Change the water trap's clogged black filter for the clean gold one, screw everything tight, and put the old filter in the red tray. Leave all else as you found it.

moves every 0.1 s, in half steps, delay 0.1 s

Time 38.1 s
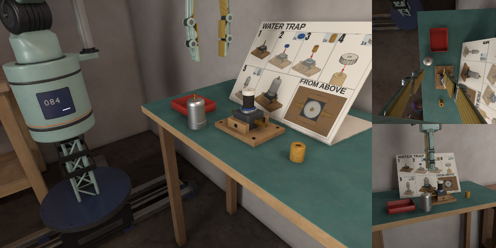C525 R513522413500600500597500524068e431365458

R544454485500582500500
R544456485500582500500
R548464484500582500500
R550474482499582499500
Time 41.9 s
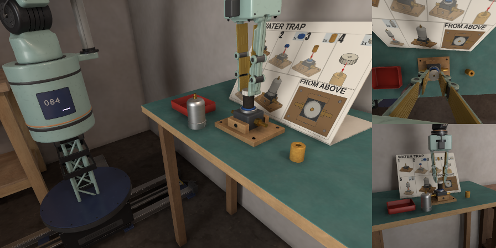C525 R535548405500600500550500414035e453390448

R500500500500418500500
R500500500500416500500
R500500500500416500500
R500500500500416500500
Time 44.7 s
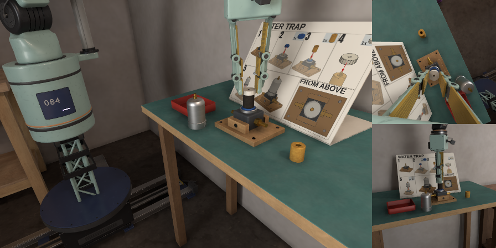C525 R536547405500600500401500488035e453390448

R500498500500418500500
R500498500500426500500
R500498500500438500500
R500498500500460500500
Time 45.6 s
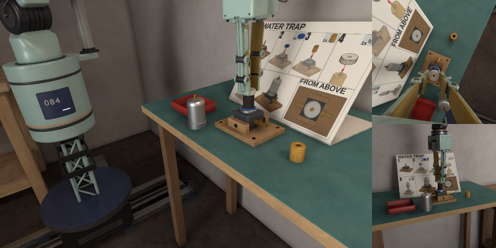C525 R535547405500600500431500428035e453390448

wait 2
R500496500500510500510
R500496500500522500509
R500496500500542500500
R500498500500562500500
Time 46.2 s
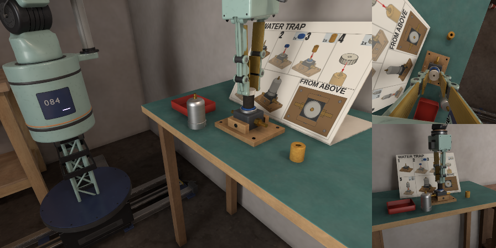C525 R536547405500600500420500440044e453390449

R500502500500576500500
R500502500500582500500
R500500500500582500500
R500500500500582500500
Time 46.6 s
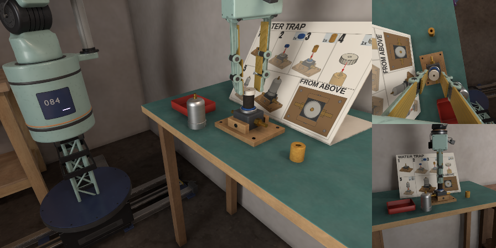C525 R536547405500600500400500494044e453390449

R500500500500584500500
R500500500500584500500
R500500500500582500500
R500500500500582500500
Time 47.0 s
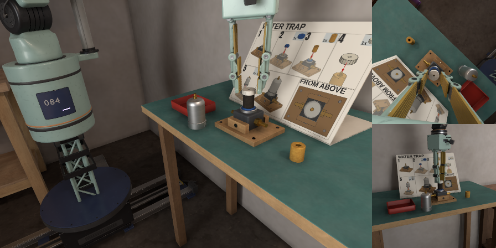C525 R536547405500600500415500552044e453390449

R500500500500584500500
R500500500500584500500
R500500500500582500500
R500500500500582500500
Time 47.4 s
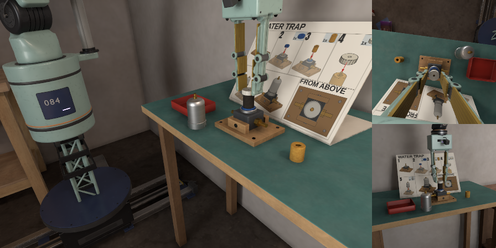C525 R536547405500600500461500592044e453390449

R500500500500584500500
R500500500500584500500
R500500500500584500500
R500500500500582500500
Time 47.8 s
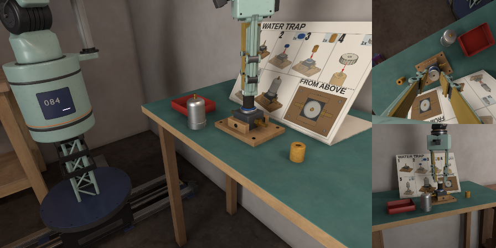C525 R536547405500600500521500598044e453390449

R500500500500582500500
R500500500500582500500
R500500500500584500500
R500500500500584500500
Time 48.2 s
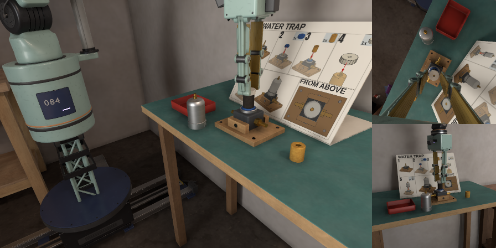C525 R536547405500600500574500568044e453390449

R500500500501582499500
R500500500501582499500
R500500500500584500500
R500500500500584500500
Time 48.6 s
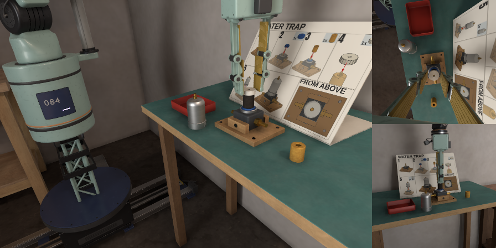C525 R536547405500600500599500513044e453390448

R500500500500582500500
R500500500500582500500
R501500501500584500500
R500500500500584500500
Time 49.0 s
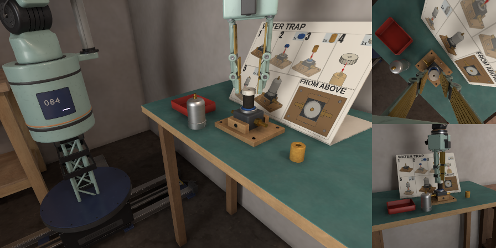C525 R536547405500600500588500453044e453390449

R500500500500584500500
R500500500500582500500
R499500501500582500500
R500500500500584500500
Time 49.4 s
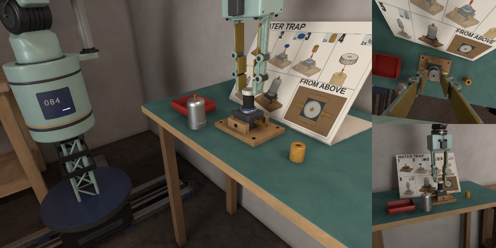C525 R536547405500600500545500411044e453390449

R500500500500584500500
R500500500500578500500
R500500500500568500500
R500500500500548500500
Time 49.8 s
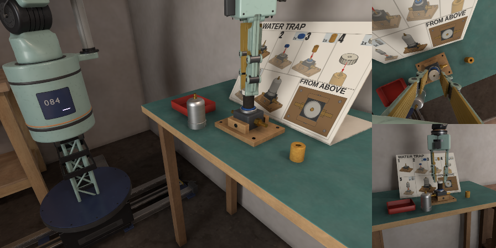C525 R536547405500600500490500401044e453390448

R500500500500524500500
hold
hold
hold
hold
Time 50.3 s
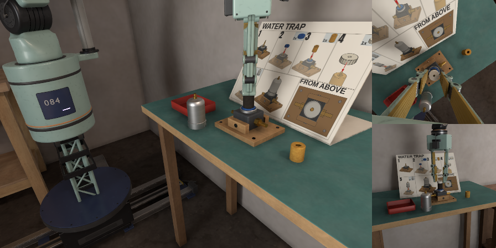C525 R536547405500600500479500402044e453390448

hold
R500502500
hold
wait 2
R500500500500490500460
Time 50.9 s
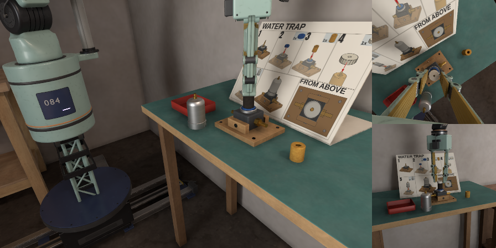C525 R536547405500600500480500402044e453390448

R500500500500478500460
R500500500500456500460
R500500500500438500490
R500500500500424500490
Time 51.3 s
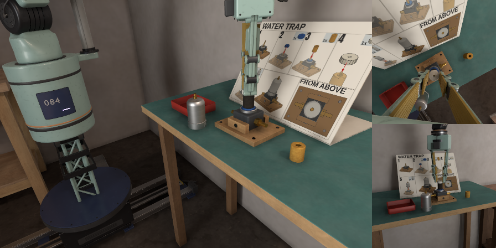C525 R536547405500600500503500400035e453390448

R500500500500420500490
R500500500500418500500
R500498500500418500500
R500498500500416500500
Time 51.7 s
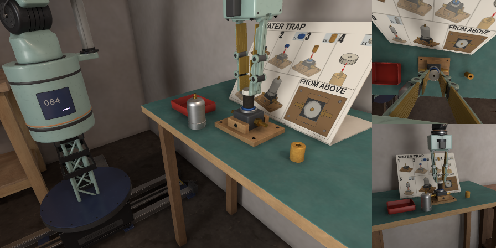C525 R536547405500600500558500418035e453390448

R500498500500416500500
R500498500500416500500
R500498500500416500500
R500498500500418500500
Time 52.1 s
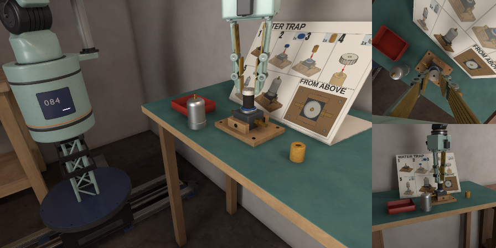C525 R536547405500600500594500467035e453390448

R500498500500418500500
R500498500500416500500
R500498500500416500500
R500498500500416500500
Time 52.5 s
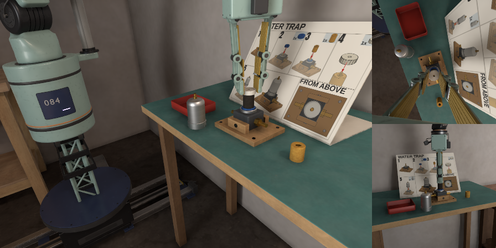C525 R536547405500600500596500527035e453390448

R500498500500418500500
R500498500500418500500
R500498500500416500500
R500498500500416500500
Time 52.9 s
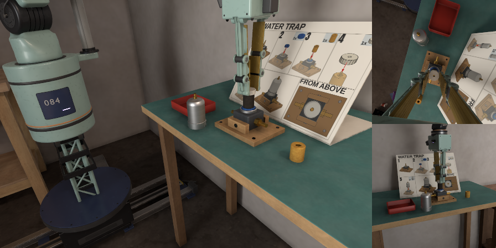C525 R536547405500600500569500572035e453390448

R500498500500416500500
R500498500500416500500
R500498500500418500500
R500498500500418500500
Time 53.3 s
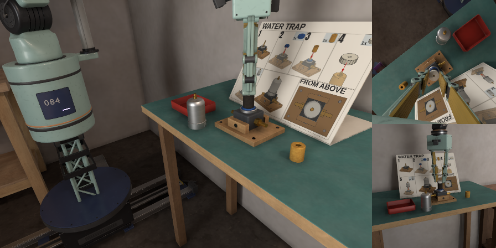C525 R536547405500600500506500600035e453390448

R500498500500416500500
R500498500500416500500
R500498500500418500500
R500498500500418500500
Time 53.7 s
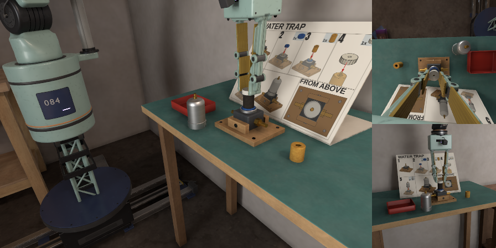C525 R536547405500600500448500585035e453390448

R500498500500416500500
R500498500500416500500
R500498500500416500500
R500498500500416500500
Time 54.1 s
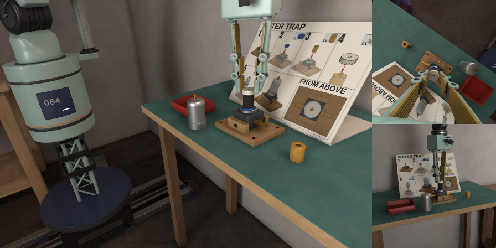C525 R536547405500600500408500540035e453390448

R500498500500416500500
R500498500500418500500
R500498500500418500500
R500498500500416500500
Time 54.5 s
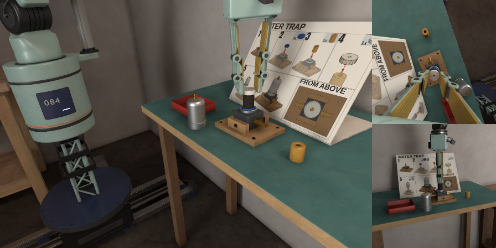C525 R536547405500600500402500479035e453390448

R500498500500422500500
R500498500500432500500
R500498500500450500500
R500498500500476500500
